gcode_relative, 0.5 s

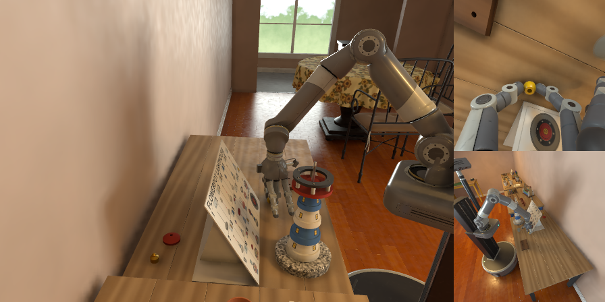R 548 164 24, 1 0 -100, -75 66 -1, 22, tips 0 -23 176, 30 125 157, 0 22 179, -30 125 157. Base. Camera 72 1185 759, 50 -75 -43, -83 -56 1

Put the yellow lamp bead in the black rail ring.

G91 G1 X0.0 Y0.0 Z0.0 A0.0 B0.0 C0.0 S4.8
M100 (thumb) 0.0 4.8 -2.6
M100 (index) 0.0 -8.9 7.8
M100 (middle) 0.0 -10.5 -4.8
M100 (ring) 0.0 -9.8 7.8
